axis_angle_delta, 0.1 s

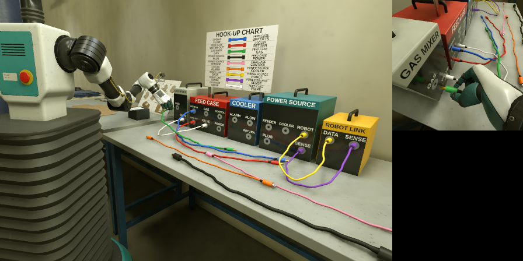R 635 -315 119, 54 -18 -82, -58 -79 -21, 2, tips 17 35 124, 17 59 126, 7 45 62, -10 43 55, -22 42 51. Base. Camera -732 -669 377, 95 13 -28, 14 -99 3

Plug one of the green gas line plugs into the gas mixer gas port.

position: 0.0 0.0 0.0; gripper: 0.0; thumb: 0.4 2.6 -1.1; index: 0.4 -2.9 -1.4; middle: 0.0 0.0 0.1; ring: 0.0 0.0 0.0; little: 0.0 0.0 0.0
base: 0.0 0.0 0.0
